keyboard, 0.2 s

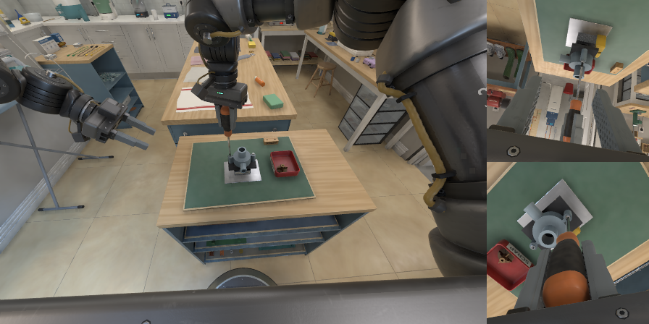R -50 303 411, -1 100 -1, -93 -1 36, 29. L -274 308 352, 75 66 3, -5 0 100, 52. Base. Head -2 50. Camera 567, 0 76 65, 100 0 0

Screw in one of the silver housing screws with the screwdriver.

R> d1 e25 x29
